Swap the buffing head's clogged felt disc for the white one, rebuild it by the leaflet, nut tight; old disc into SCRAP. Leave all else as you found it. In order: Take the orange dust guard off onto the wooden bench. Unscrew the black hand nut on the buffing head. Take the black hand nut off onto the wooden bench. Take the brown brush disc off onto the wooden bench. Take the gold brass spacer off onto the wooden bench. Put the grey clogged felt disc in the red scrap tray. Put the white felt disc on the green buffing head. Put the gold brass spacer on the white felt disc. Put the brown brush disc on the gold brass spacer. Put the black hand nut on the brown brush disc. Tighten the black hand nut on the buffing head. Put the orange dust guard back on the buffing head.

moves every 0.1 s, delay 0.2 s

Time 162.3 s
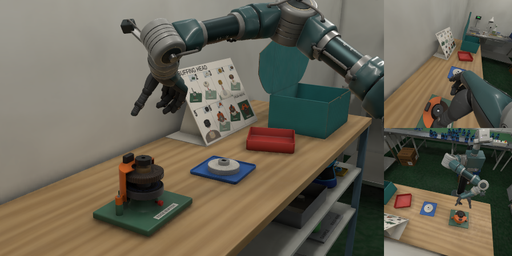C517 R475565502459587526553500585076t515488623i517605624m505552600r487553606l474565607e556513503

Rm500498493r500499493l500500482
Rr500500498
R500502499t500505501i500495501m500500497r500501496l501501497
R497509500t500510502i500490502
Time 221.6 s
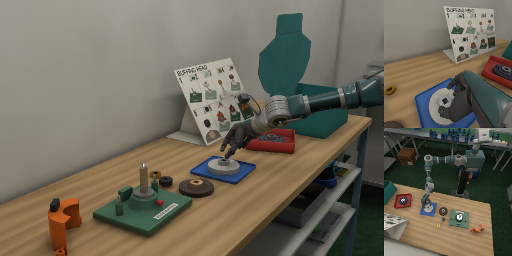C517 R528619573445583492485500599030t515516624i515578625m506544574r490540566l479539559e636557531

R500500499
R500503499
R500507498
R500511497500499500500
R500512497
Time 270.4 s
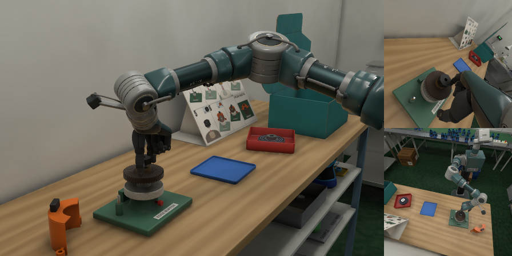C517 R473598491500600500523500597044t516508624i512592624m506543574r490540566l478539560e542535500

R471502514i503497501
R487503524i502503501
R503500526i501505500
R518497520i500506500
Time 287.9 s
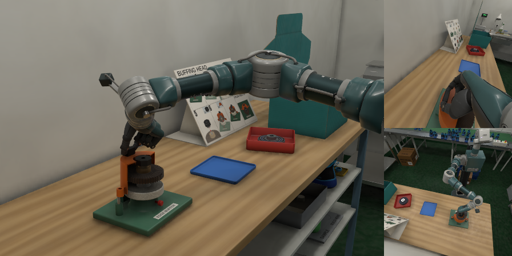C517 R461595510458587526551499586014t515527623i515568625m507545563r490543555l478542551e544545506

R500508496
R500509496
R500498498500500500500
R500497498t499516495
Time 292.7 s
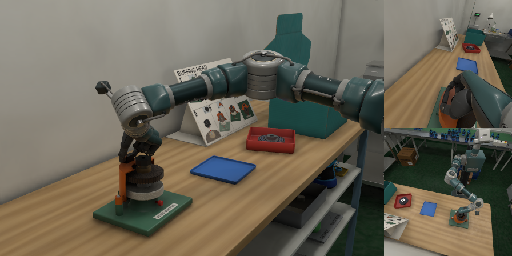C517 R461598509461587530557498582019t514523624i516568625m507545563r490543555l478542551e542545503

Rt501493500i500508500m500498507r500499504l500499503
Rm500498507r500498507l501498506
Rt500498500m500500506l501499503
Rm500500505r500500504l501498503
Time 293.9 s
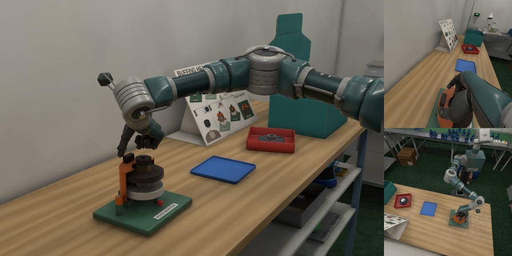C517 R463592508460587529557498582035t515512625i515581626m507543574r490541566l479539559e543541504

R539472479501494504500e527458508
R536475480501494504500e525467507
R530479483501495503500e521479507
R523484486501496502500e516486505
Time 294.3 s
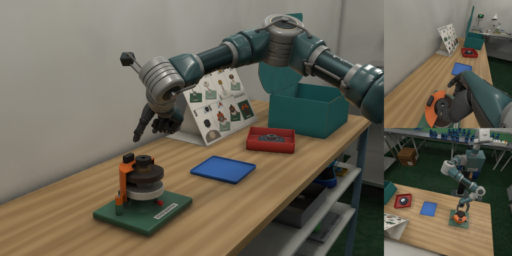C517 R475580501454584528551499586039t515510624i515584626m507543574r490540566l479539559e553523507

R517488490501497501500e512488502
R511492493e508490500
R506496496500499500500
hold
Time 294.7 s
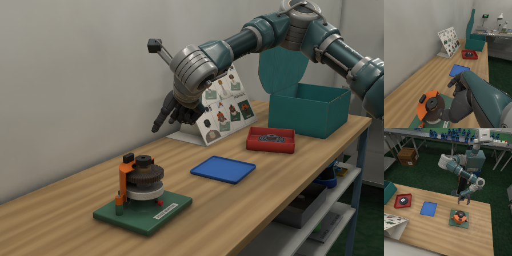C517 R484572496449582526545500589039t515510624i515584626m507543574r490540566l479539559e560516509

hold
hold
hold
hold
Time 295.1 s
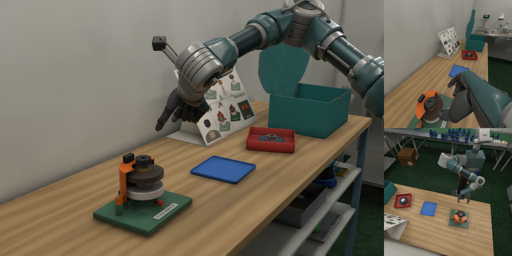C517 R486572495449582525544500590039t515510624i515584626m507543574r490540566l479539559e561514509

R500499497
hold
hold
hold
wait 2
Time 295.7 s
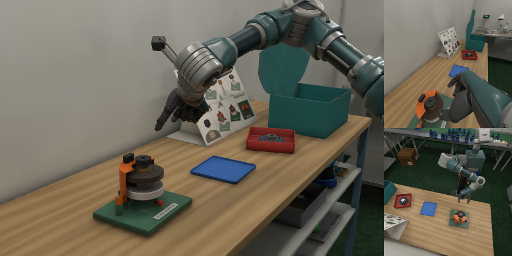C517 R485572494449582525544500590039t515510624i515584626m507543574r490540566l479539559e561514508

hold
hold
hold
hold
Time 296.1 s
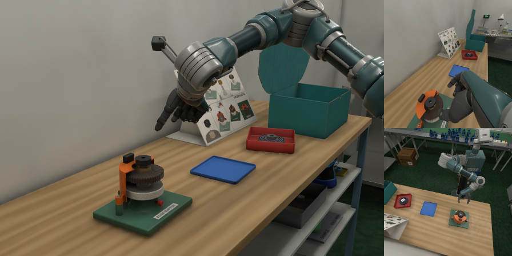C517 R485572494449582525544500590039t515510624i515584626m507543574r490540566l479539559e561514508

hold
hold
hold
hold
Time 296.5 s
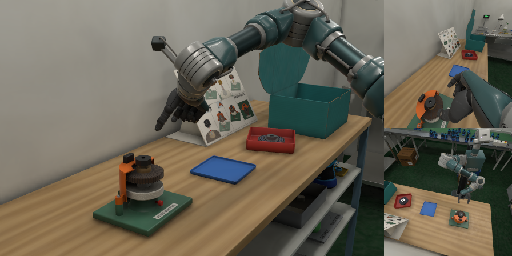C517 R485572495449582525544500590039t515510624i515584626m507543574r490540566l479539559e561514508

done
